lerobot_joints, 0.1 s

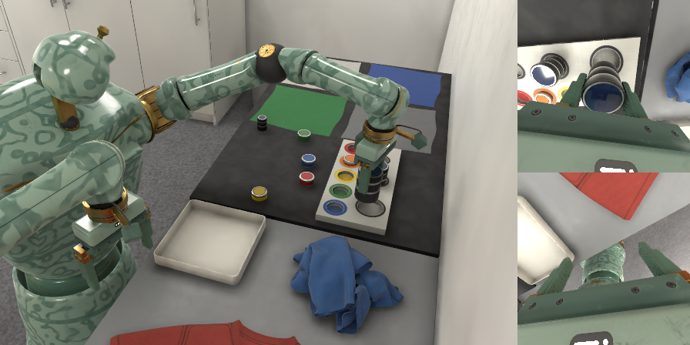R joints 142 35 -87 119 -100 117 -133, 452 -112 913, 0 0 -100, 0 -100 0, 110. L joints -34 140 50 57 155 -108 43, 679 409 869, -1 -1 -100, 1 -100 1, 56. Torso joints 82. Base. Camera 995 -425 1553, -48 63 -61, 80 60 0
{"right_j1.pos": 141.7, "right_j2.pos": 34.7, "right_j3.pos": -86.9, "right_j4.pos": 119.2, "right_j5.pos": -100.1, "right_j6.pos": 116.7, "right_j7.pos": -132.6, "right_grip.pos": 100, "left_j1.pos": -34.4, "left_j2.pos": 139.8, "left_j3.pos": 50.0, "left_j4.pos": 57.0, "left_j5.pos": 154.6, "left_j6.pos": -108.1, "left_j7.pos": 43.0, "left_grip.pos": 51, "t1.pos": 81.9, "forward.pos": 0.0, "left.pos": 0.0, "turn_left.pos": 0.0}

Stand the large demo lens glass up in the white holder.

{"right_j1.pos": 141.2, "right_j2.pos": 34.7, "right_j3.pos": -86.6, "right_j4.pos": 119.3, "right_j5.pos": -100.4, "right_j6.pos": 116.8, "right_j7.pos": -132.5, "right_grip.pos": 100, "left_j1.pos": -39.2, "left_j2.pos": 141.5, "left_j3.pos": 54.9, "left_j4.pos": 52.2, "left_j5.pos": 151.9, "left_j6.pos": -108.8, "left_j7.pos": 42.4, "left_grip.pos": 48, "t1.pos": 83.1, "forward.pos": 0.2, "left.pos": 0.2, "turn_left.pos": 0.0}
